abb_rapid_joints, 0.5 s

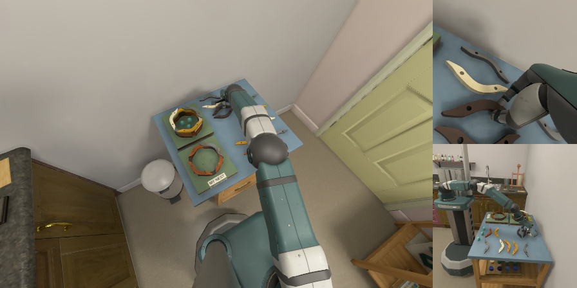R joints -72 73 44 26 5, 289 750 21, -5 2 -100, 37 93 0, 4, tips 15 32 125, 16 58 126, 7 44 70. Torso joints 608. Base. Head 62 63. Camera -30 229 740, 21 40 -89, 88 -47 0
MoveAbsJ [-71.7,73.0,43.7,26.2,4.6], vmax, fine, tool0;
g_MoveTo 4.2;
Set_thumb [15.3,31.7,124.6];
Set_index [15.9,57.7,126.4];
Set_middle [6.5,44.0,70.1];
Set_torso [608.3];
Set_base [0.0,0.0,0.0];
Set_head [62.1,63.0];

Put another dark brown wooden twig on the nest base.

MoveAbsJ [-73.9,59.4,57.0,25.7,-0.1], vmax, fine, tool0;
g_MoveTo 0.5;
Set_thumb [16.0,36.5,123.6];
Set_index [16.8,53.8,124.8];
Set_base [0.2,0.0,0.0];
